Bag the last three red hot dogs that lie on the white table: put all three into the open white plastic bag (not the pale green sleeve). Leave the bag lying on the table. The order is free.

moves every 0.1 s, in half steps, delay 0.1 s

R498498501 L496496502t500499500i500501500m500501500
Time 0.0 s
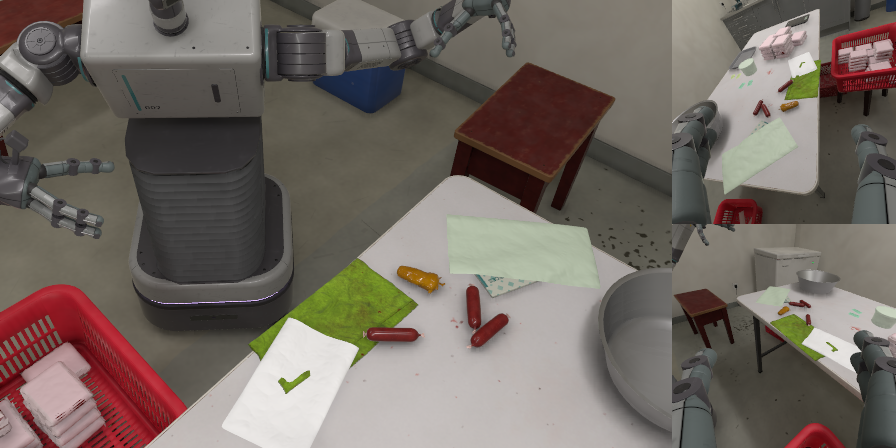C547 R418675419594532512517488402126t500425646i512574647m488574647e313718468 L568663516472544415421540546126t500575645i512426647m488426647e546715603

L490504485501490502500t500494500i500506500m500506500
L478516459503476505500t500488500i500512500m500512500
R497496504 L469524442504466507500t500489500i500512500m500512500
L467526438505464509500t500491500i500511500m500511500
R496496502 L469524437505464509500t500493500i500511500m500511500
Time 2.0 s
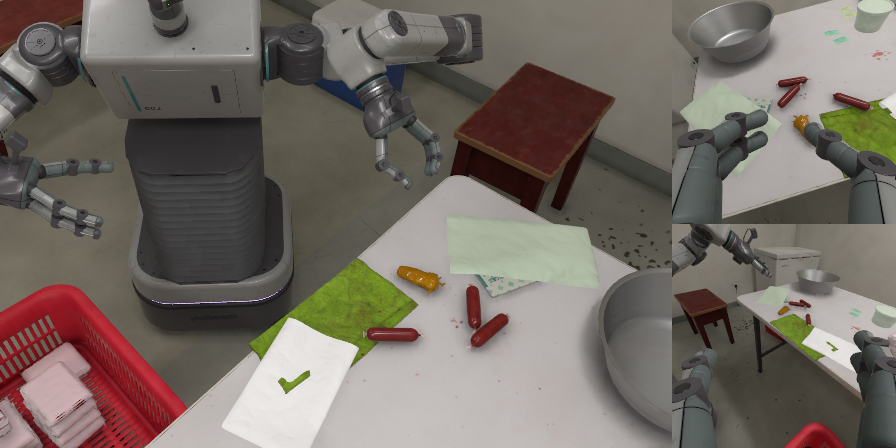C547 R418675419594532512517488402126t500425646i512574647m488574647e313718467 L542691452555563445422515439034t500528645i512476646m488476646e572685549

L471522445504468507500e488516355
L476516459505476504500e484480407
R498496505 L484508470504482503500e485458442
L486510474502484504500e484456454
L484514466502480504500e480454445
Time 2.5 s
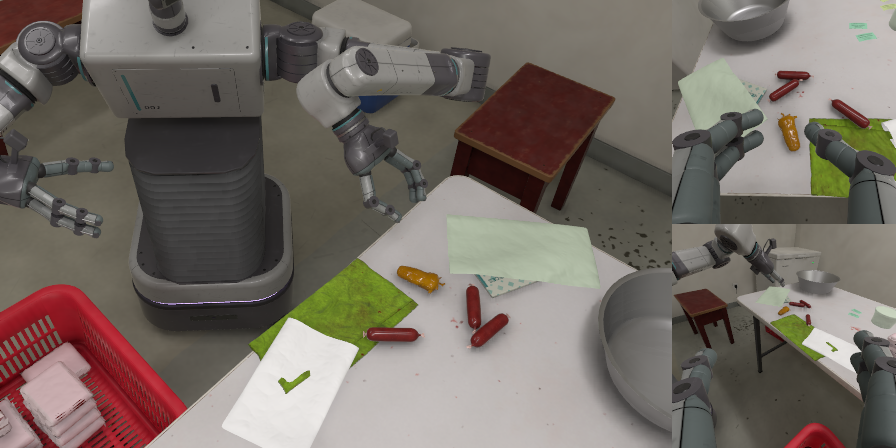C547 R418675419594532512517488402126t500425646i512574647m488574647e313717468 L537696442562567460436514424039t500528645i512472646m488472646e569683527

L479520448504472507500e466440425
L476522438504466507500e455438413
L473526437505464509500e446448409
L472528436505464509500e440460410
L471526434505464509500e433464409
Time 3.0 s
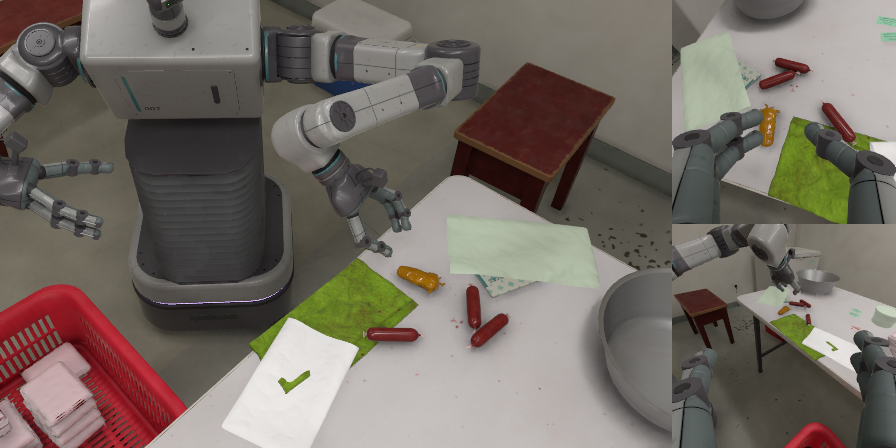C547 R418676419594532512517488402126t500425646i512574647m488574647e313718468 L531703426567573484462514408039t500529645i512472646m488472646e556667505

L472528436505464509500e427468414
L474532439505466509500e423478421
L476534438505466509500e418484424
L476540438505464509500e411496423
L478544439502464508500e410512426
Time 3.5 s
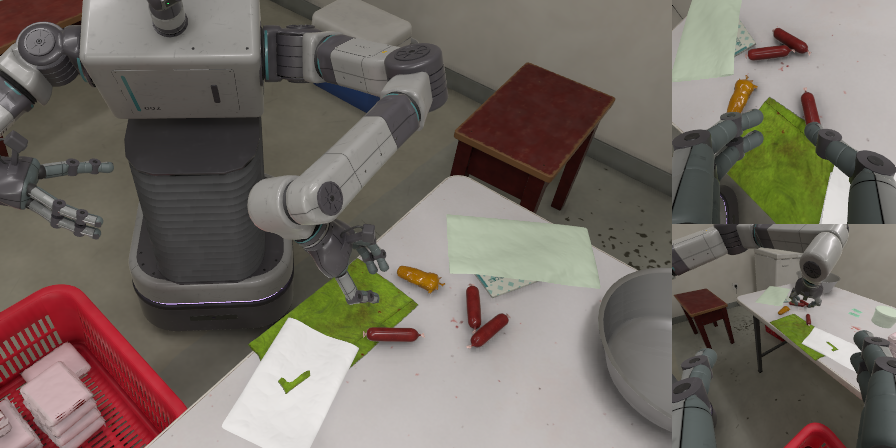C547 R418675419594532512517488402126t500425646i512574647m488574647e313718468 L524712410563577508491517402039t500529645i512472646m488472646e540661488

L478546439502464508500e408536427
L482540450502470508500
L489522476502484504500
hold
hold
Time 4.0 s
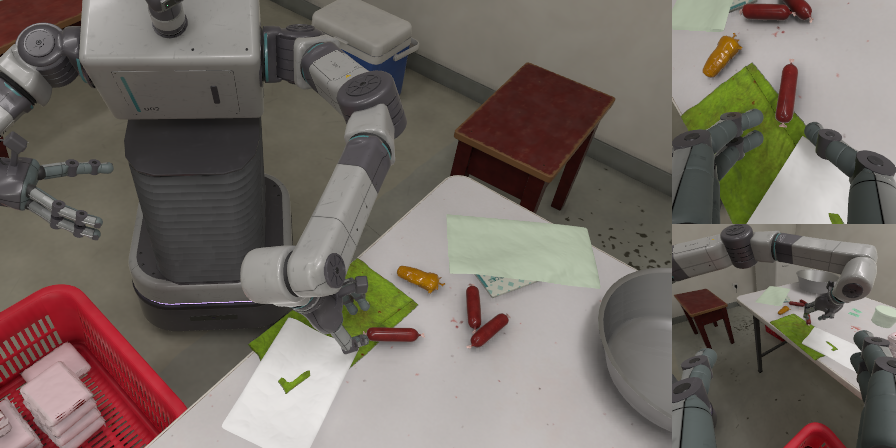C547 R418676419594532512517488402126t500425646i512574647m488574647e313718468 L520722399555580525514520403039t500529645i512472646m488472646e521667473

L502496504498502501500
L507504505498506501500
L521516514498520501500
L529524521498530501500
L532528521498530501500
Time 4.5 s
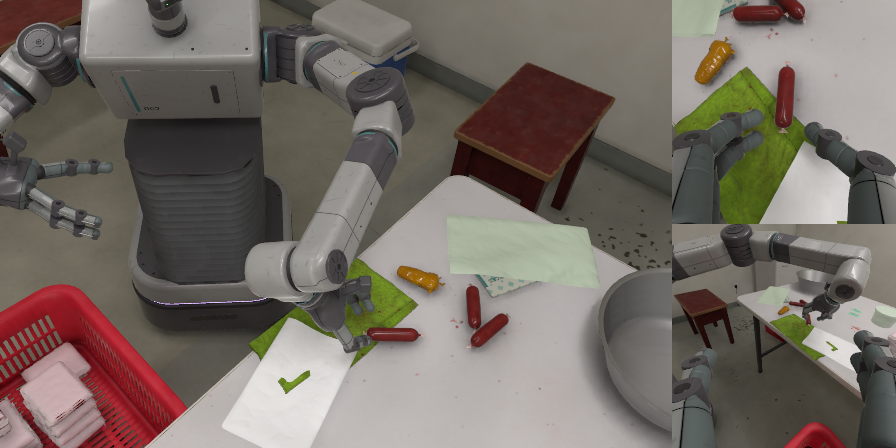C547 R417676419594531512517488402126t500425646i512574647m488574647e313718468 L522724400557580518504519402039t500529645i512472646m488472646e525666475

L527530517500524500500
L522532511
L514528506
L506514503
R499496503
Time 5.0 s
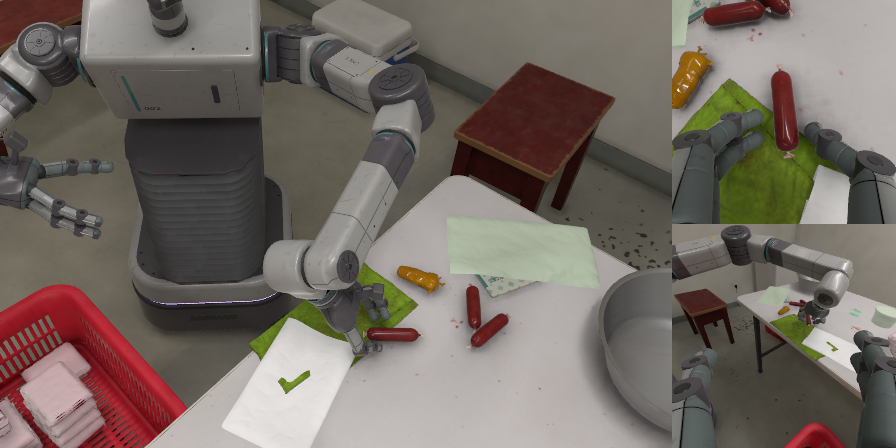C547 R418676419594532512517488402126t500425646i512574647m488574647e313718468 L528732402558580510491519402039t500529645i512472646m488472646e535668481

hold
L499496503
hold
hold
L499496503
hold
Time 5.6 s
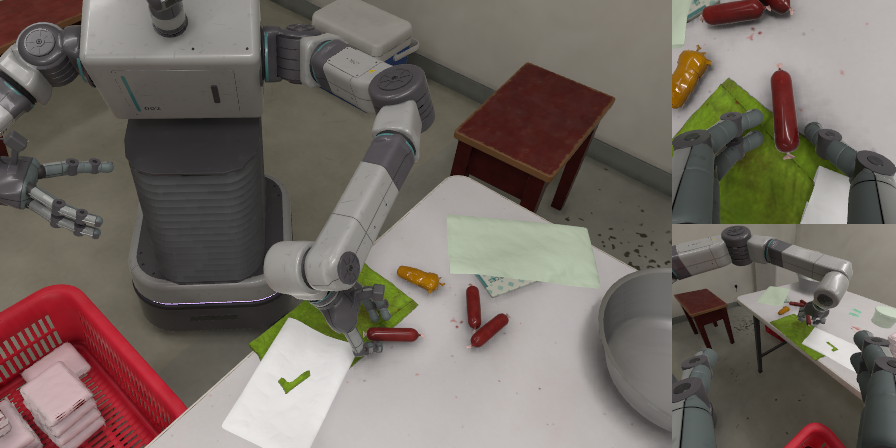C547 R418675419594532512517488402126t500425646i512574647m488574647e313718468 L528732403558580510491519402039t500529645i512472646m488472646e535668481

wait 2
Lt500495500i500504500m500504500
L501498502
Lt500495500i500504500m500504500
L500498500t500495500i500504500m500504500
L500498500t500495500i500504500m500504500
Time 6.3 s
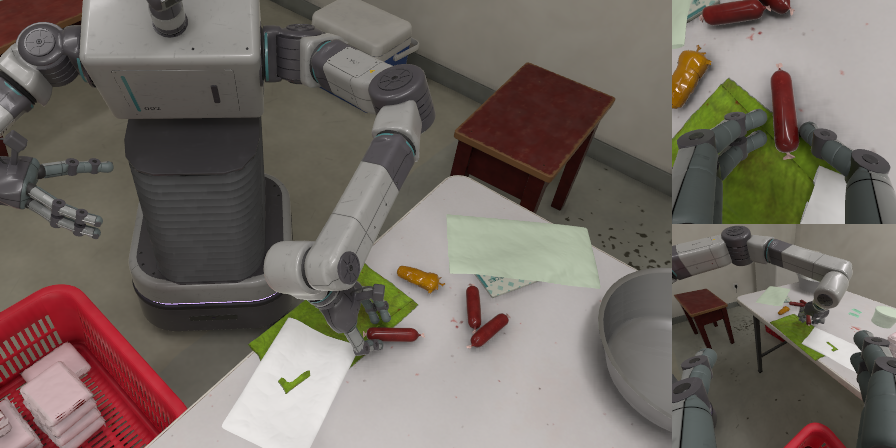C547 R418675419594532512517488402126t500425646i512574647m488574647e313718468 L528732402558580510491519402029t500523645i512477646m488477646e535668481

Lt500495500i500504500m500504500
L499498503t500495500i500504500m500504500
Lt500495500i500504500m500504500
Lt500501500i500504500m500499500
Lt500501500i500504500m500499500
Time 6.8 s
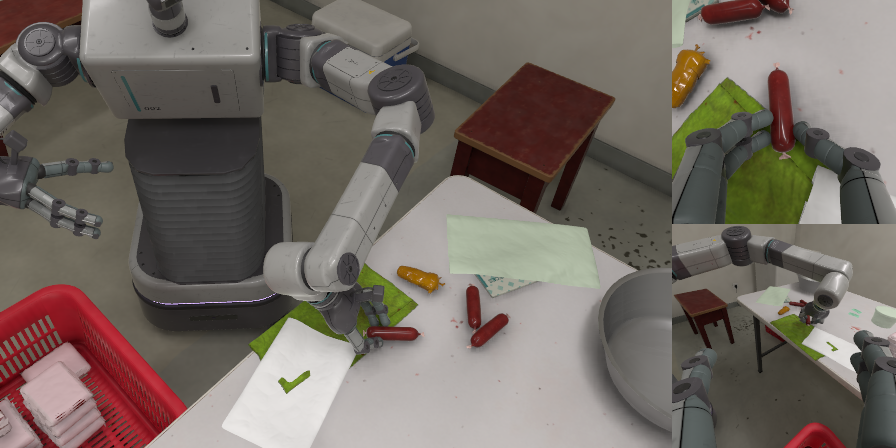C547 R418675419594532512517488402126t500425646i512574647m488574647e313718468 L528733402558580510491519402019t500517646i512482646m488480647e534668481

Li500504501
Lt500498499i500499500m500501500
Lt500496498i500501499m500503499
Lt500496499
L501494502i500503499
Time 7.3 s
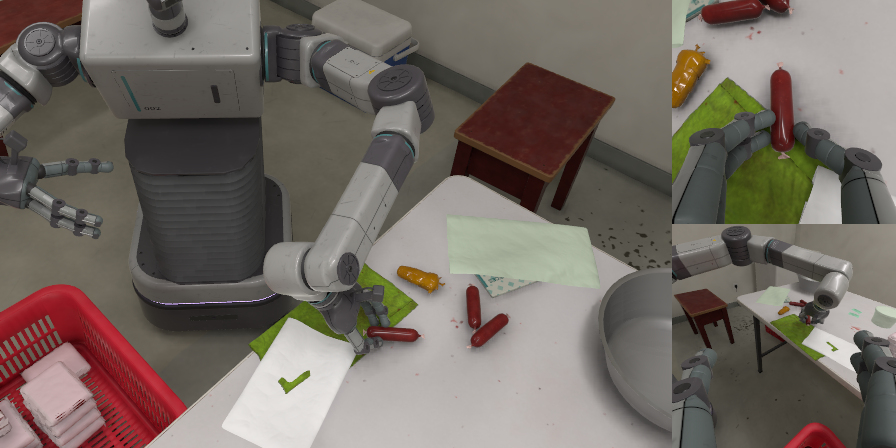C547 R418675419594532512517488402126t500425646i512574647m488574647e313718468 L528733402558580511491519402018t500517645i512484646m488480646e534668481

L503480501
L505464502
L513456502i500501500m500503499
L516458505
L512472505t500498499m500502500
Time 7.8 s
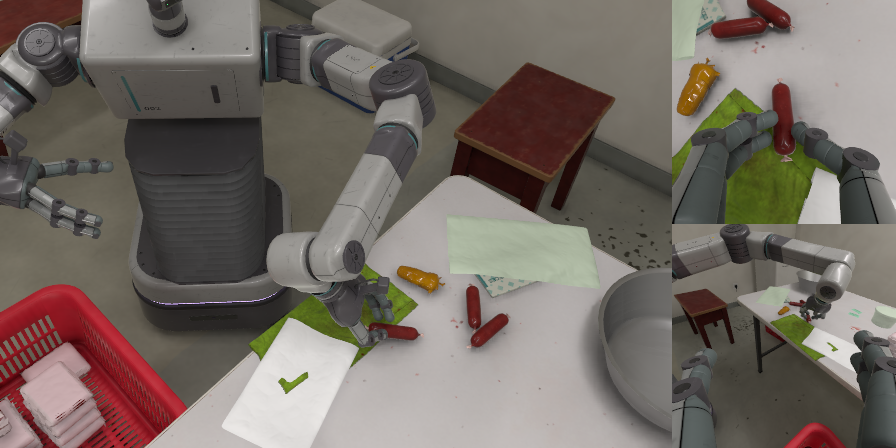C547 R418675419594532512517488402126t500425646i512574647m488574647e313718468 L531725402558581510491519402014t500515645i512486646m488482646e535665482

L504488503t500498499m500501500
Lt500500501i500501501m500500501
Lt500498501i500504501m500503501
Lt500497501
Lt500496500i500506500m500505500
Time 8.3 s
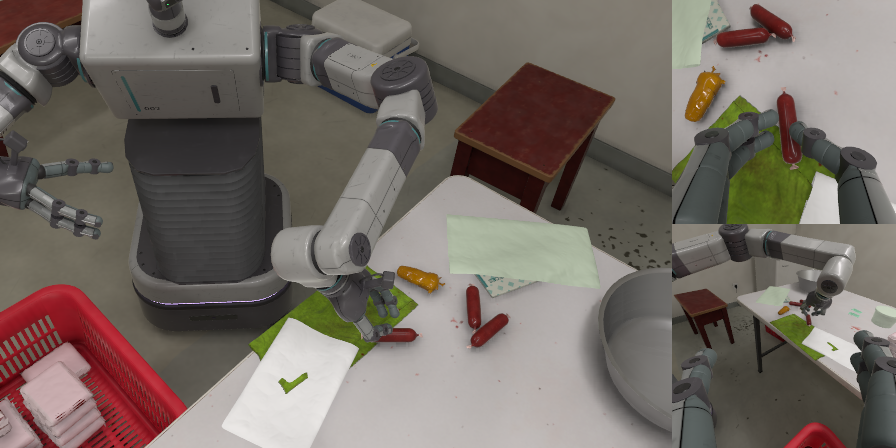C547 R418675419594532512517488402126t500425646i512574647m488574647e313718468 L531724402558581511491519402010t500513645i512488647m488484647e535665482

Lt500495500i500506500m500505500
Lt500498500i500503500m500503500
L496500502t500508500i500491499m500496500
L492502502502498499500t500515500i500484500m500489500
L488504502t500516500i500483500m500486500
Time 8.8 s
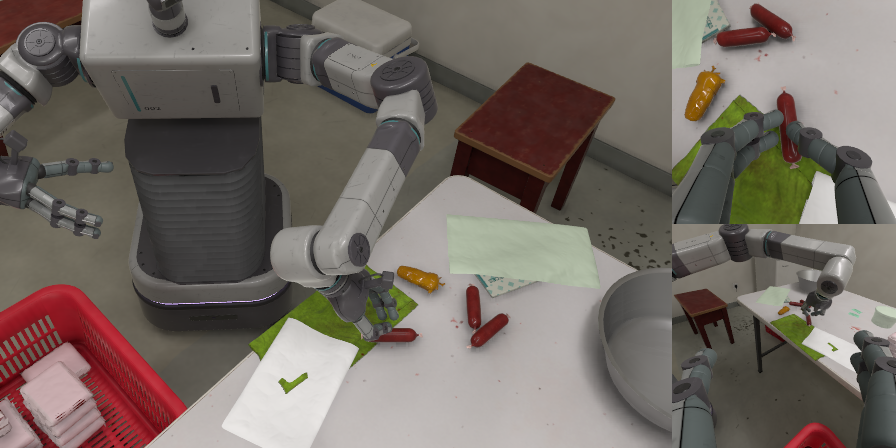C547 R418675419594532512517488402126t500425646i512574647m488574647e313718468 L530724402559580511492520402015t500516645i512486647m488484647e535665482

L485504501m500490500
L488504502
L488502502t500502500
L490506503
L495510503
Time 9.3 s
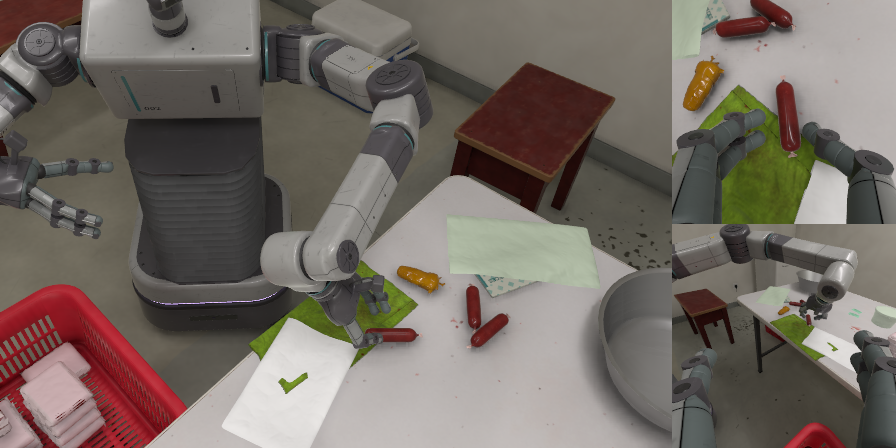C547 R418675419594532512517488402126t500425646i512574647m488574647e313718468 L527726402559580512492520402035t500527645i512474647m488474647e533666480

L499518503
L499522503
L499520503
L501516502
L501510502
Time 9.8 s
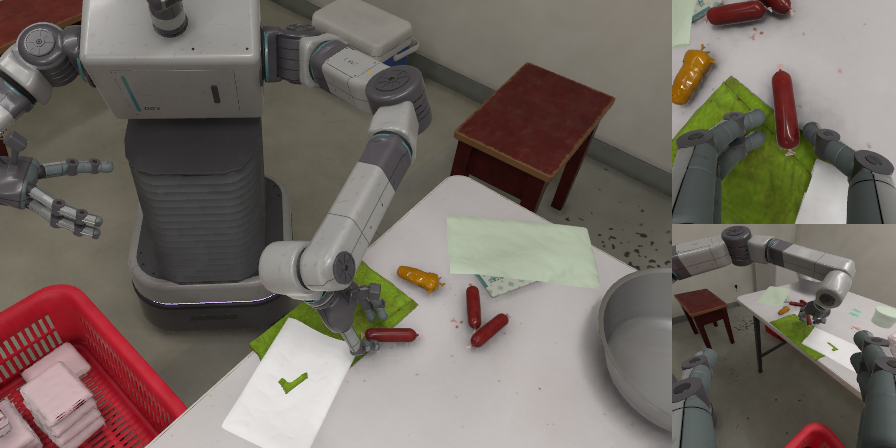C547 R418675419594532512517488402126t500425646i512574647m488574647e313718468 L527732402559580512492520402036t500527645i512474647m488474647e533668480

hold
hold
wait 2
L499500503498498501500t500497500i500504500m500504500
L499502503t500495500i500506500m500505500
Lt500495500m500505500
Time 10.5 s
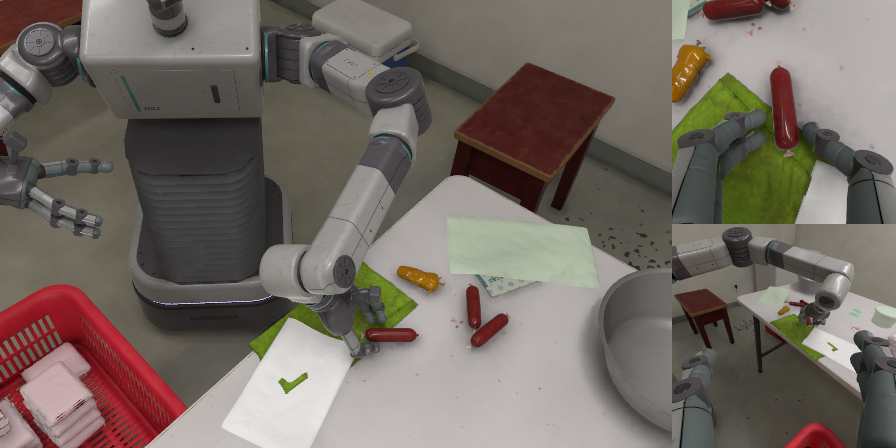C547 R417675419594532512517488402126t500425646i512574647m488574647e313718468 L527733402558580512493519402032t500525645i512476647m488476647e533669480

L501498502t500495500i500506500m500505500
Lt500495500i500506500m500505500
Lt500495500i500506500m500506500
Lt500500499i500501500m500506500
Lt500499499i500502499m500501499
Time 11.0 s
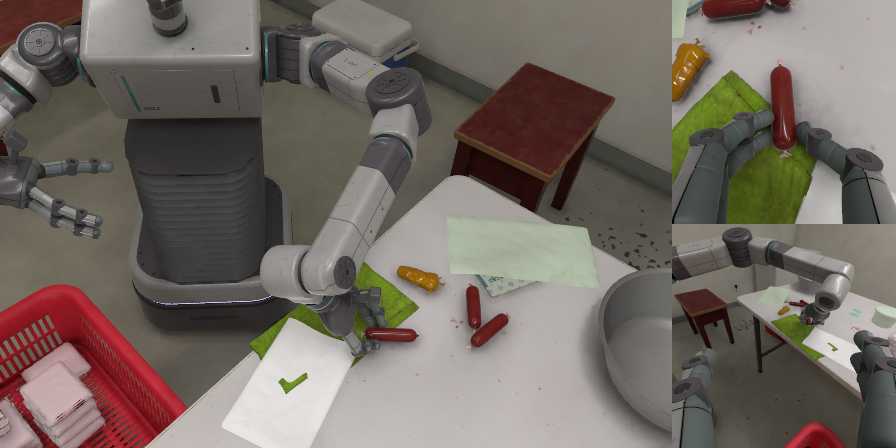C547 R417675419594532512517488402126t500425646i512574647m488574647e313718468 L527733402558580512493519402020t500519646i512483647m488482647e533669480

Lt500495498i500505498m500504498
Lt500493498i500506498
hold
Lt500494499
hold
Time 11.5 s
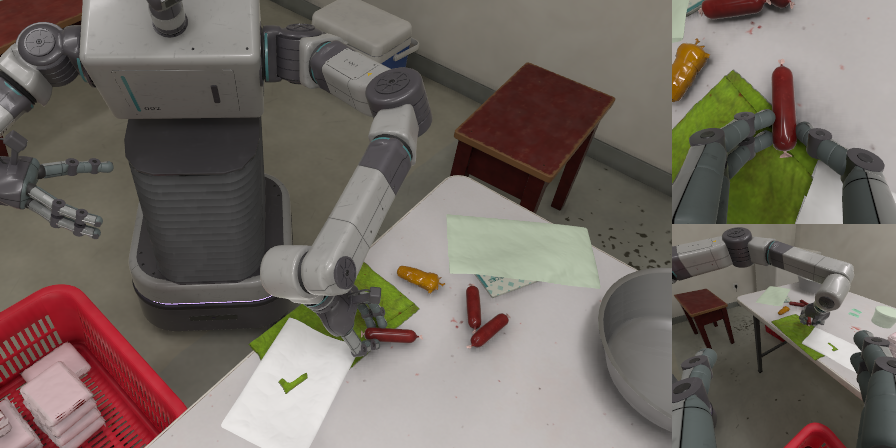C547 R418675419594532512517488402126t500425646i512574647m488574647e313718468 L527733402558580512493519402019t500519645i512484647m488483647e533669480

hold
L502480504
L506464503
L511454503
L516456505
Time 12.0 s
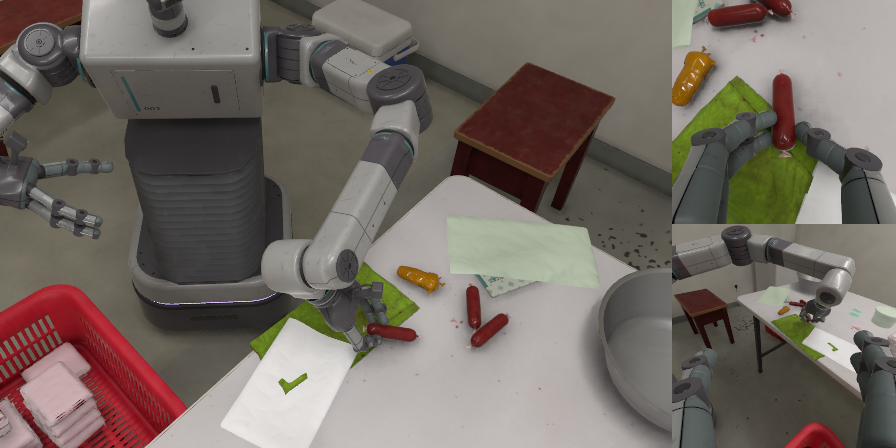C547 R418675419594532512517488402126t500425646i512574647m488574647e313718468 L528729402558580512493519402017t500518646i512486646m488483647e534668480

L514472504
Lt500497499i500500501m500504499
L501496502
hold
Li500500499
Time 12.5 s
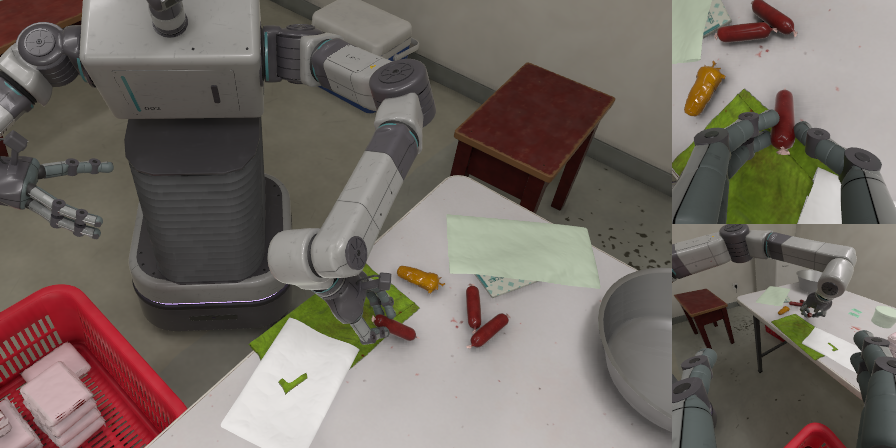C547 R418675419594532512517488402126t500425646i512574647m488574647e313718468 L530725402558580512493519402016t500518646i512487647m488482647e535666482

hold
hold
L499496503
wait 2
R522506502492504506500t500505500i500495500m500495500
R542514502483506516500t500511500i500489500m500489500 L500494504500504500500
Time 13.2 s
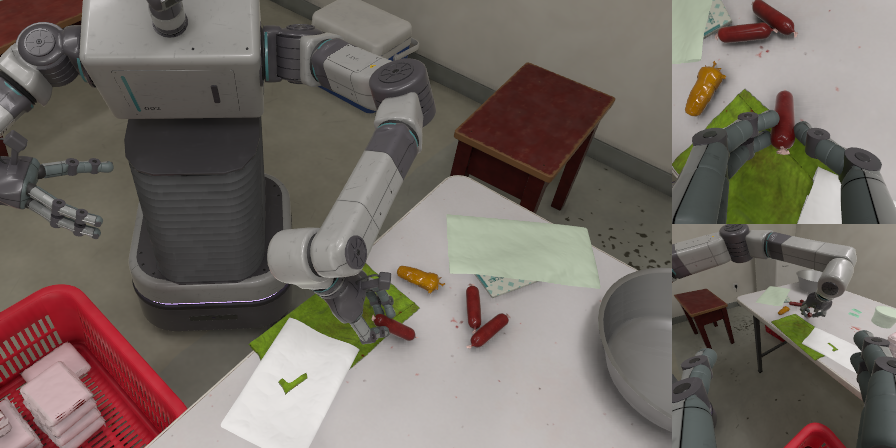C547 R418676419594532512516488402126t500425646i512573647m488573647e313718468 L530725402558580512493519402016t500518646i512487645m488482647e535666482

R554518503481508519500t500511500i500489500m500489500 L504478507495516498500i500501500m500505499
R552518504482508521500t500510499i500490499m500490499 L506462508489528497500t500496499e526474531
R550516505481508519500t500507500i500489500m500489500 L502466512486534499500
R551516502481508519500t500506500i500489500m500489500 L498480517486536499500
R551520502481508519500t500506500i500488500m500488500 L497494520487536498500
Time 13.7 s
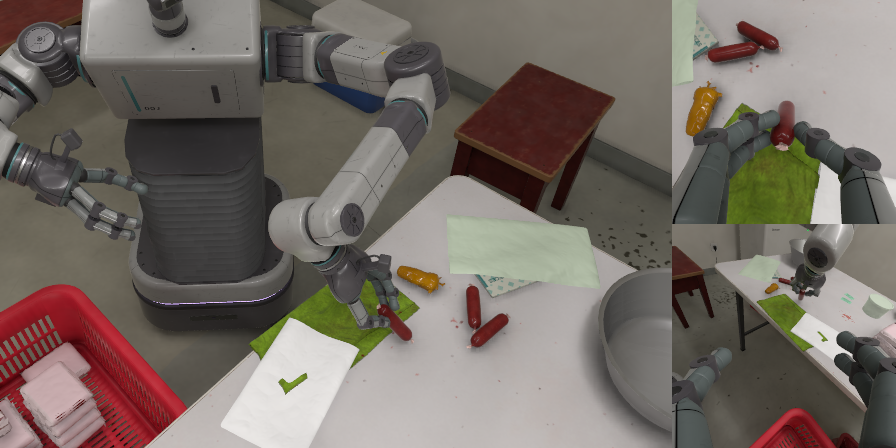C547 R431681419587549499513474404097t500441646i512556647m488556647e318713463 L530719404560580493473512405016t500518646i512488645m488482647e541661489

R551520502481508519500t500506500i500489500m500489500 L497498520487536498500
R551520502481510519500t500507500i500489500m500489500 L496500522487536498500
R551518502481510519500t500508500i500488500m500488500 L495500525487536498500
R551518502481508519500t500509500i500488500m500488500 L494500523487536498500
R551520502481508519500t500509500i500488500m500488500 L494500523486536499500
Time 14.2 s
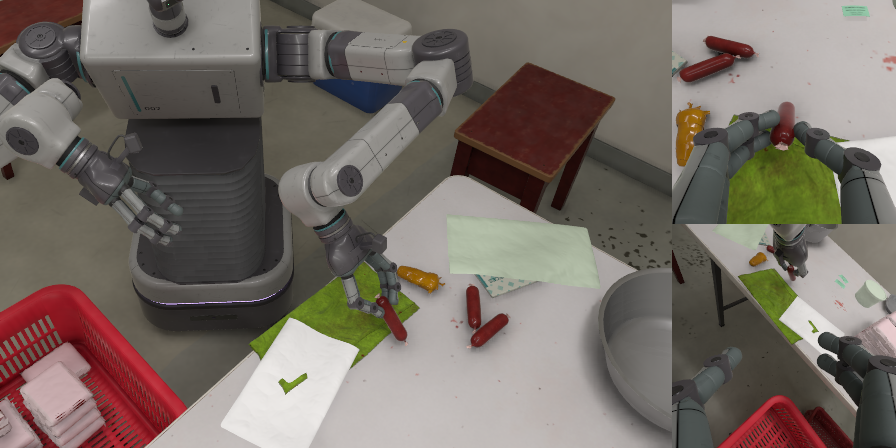C547 R446688418575564481513459410066t500453646i512536647m488536647e329707456 L529719409553575461440501420015t500517646i512488646m488482647e556663506

R551520502481508519500t500509500i500490500m500490500 L495502521486536499500
R551520502482508521500t500509500i500495500m500495500e549474481 L496502522485536497500e540540558
R551520502481508519500t500512500i500496500m500496500e551472484 L496500522486536496500e537544560
R551520502481508519500t500512500 L496500522487536498500
R549520503481508519500t500503499i500496499m500496499 L495500521487536498500
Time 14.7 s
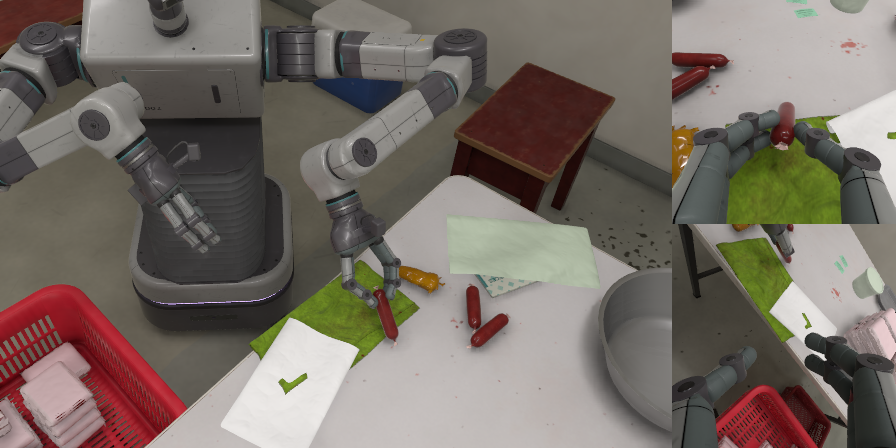C547 R459694418562571467515448416043t500467646i512527647m488527647e339701452 L528720413540569439419495442015t500517646i512488646m488482647e565670519

R549522503481508519500t500502500i500499500m500499500 L495502521486536499500
R548522501481508519500t500503500 L495502521485538497500
R549520503483508518500i500501500m500501500 L496500522485536497500
R547520502483508516500t500502500 L495500521487536498500
R544522501483508516500 L495500521487536498500
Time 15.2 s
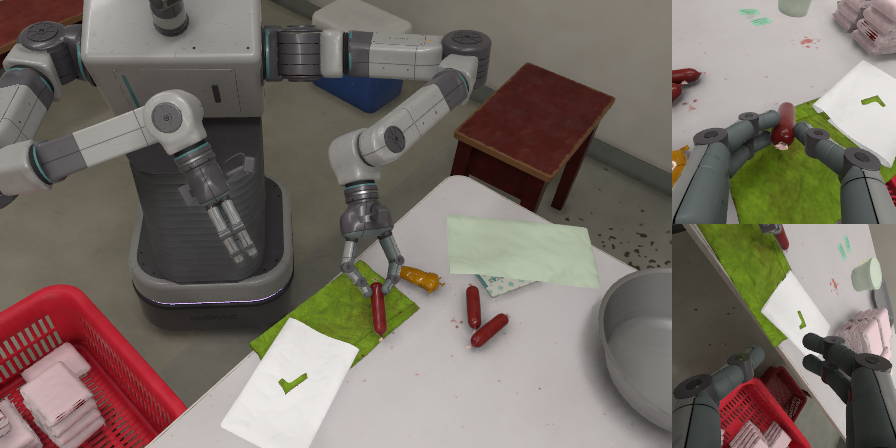C547 R472701417546574451519438424036t500473646i512526647m488526647e355695449 L527721418517559421404491472015t500517646i512488646m488482647e571682539

R539524502487506514500e551486502 L497502520487536498500m500506498
R538524502491504509500e547490502 L495502521486538499500t500497499m500505498
R537524501492502506500 L495502521486538499500m500506498
R534524500492502506500 L496502518487536498500t500495498i500501500
R532522501492502506500 L496500518485538497500t500496498
